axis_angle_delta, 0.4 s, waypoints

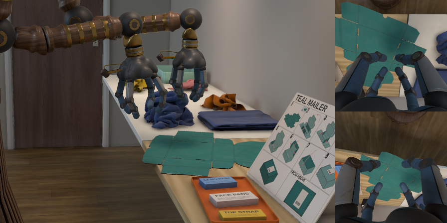R 461 -76 976, 17 3 -98, 56 82 12, 87, tips 0 -54 179, 53 0 179, 0 53 179, -53 0 179. L 656 87 987, 0 0 -100, -71 71 0, 39, tips 0 30 179, 29 0 178, 0 -29 179, -29 0 179. Base. Camera 183 -1759 1323, 21 96 -20, 98 -20 3

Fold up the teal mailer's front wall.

right position: 0.1 0.1 0.0; gripper: 8.7; thumb: 0.0 0.0 0.0; index: 0.1 0.0 0.0; middle: 0.0 0.0 0.0; ring: 0.0 0.0 0.0
left position: 0.1 0.1 0.0; rotation: -0.99 0.16 -0.06 0.1; gripper: 3.9; index: 0.0 0.0 0.0; middle: 0.0 0.0 0.0; ring: 0.0 0.0 0.0
base: 3.7 10.5 -9.6
